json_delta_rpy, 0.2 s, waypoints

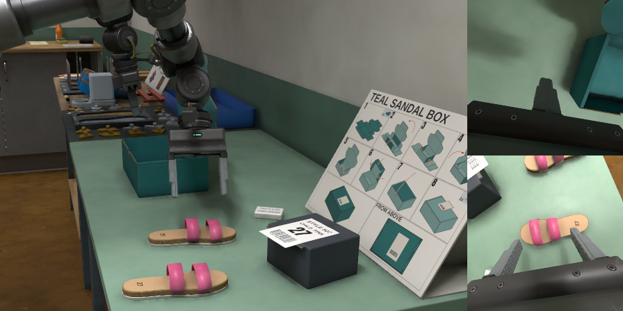R 519 -291 93, -11 -45 -88, -97 23 0, 85. L 547 300 137, 17 -2 -98, -9 -100 0, 0. Base. Camera 151 -1279 463, 39 88 -27, 91 -40 1

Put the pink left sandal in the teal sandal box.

{"right": {"position": {"x": -1.9, "y": -9.4, "z": -25.1}}, "left": {"position": {"x": 0.1, "y": 0.0, "z": -0.2}}}
